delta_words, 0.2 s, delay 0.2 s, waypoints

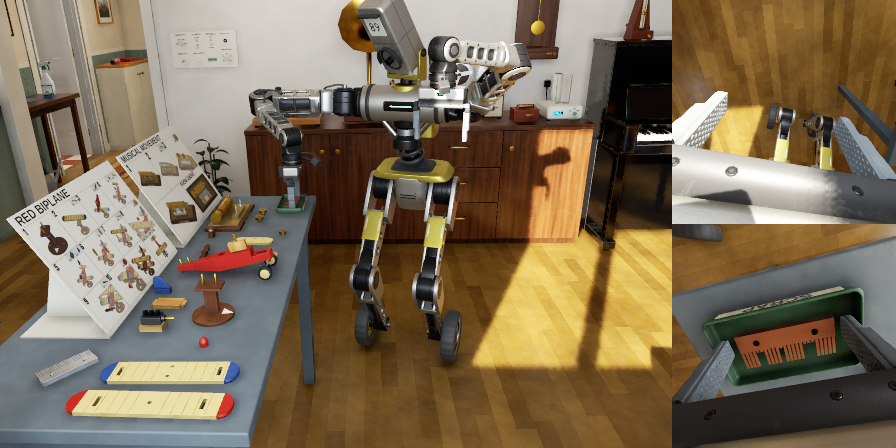R -158 586 1718, 0 100 0, -6 0 -100, 110. L 257 308 1363, 0 100 0, -93 0 37, 110. Base. Camera 612, -1 37 93, 100 3 0

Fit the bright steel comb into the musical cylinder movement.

R left 12 up 98 near 14 tipaway 0 L right 0 B500500500
